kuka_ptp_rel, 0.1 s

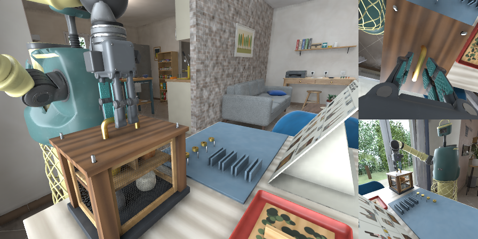R joints 142 50 45 110 -62 -80 -35, 673 -299 231, 1 -1 -100, 98 -18 1, 36. Torso joints 491. Base. Camera 970 -546 328, -49 82 -29, 86 50 -3

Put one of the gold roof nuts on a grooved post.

PTP_REL {A1 0.23, A2 -0.01, A3 0.03, A4 -0.11, A5 0.18, A6 -0.23, A7 -0.11}
